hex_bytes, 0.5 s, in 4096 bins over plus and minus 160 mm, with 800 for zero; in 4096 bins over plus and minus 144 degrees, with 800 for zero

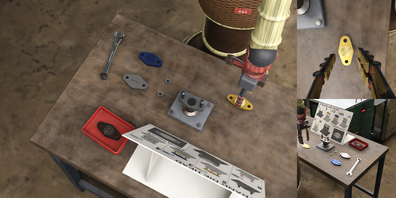R 291 1291 606, 0 100 0, 51 0 86, 56. Camera 1356, -2 91 42, 100 2 0

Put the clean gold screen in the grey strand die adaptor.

81D7E6807800800800945
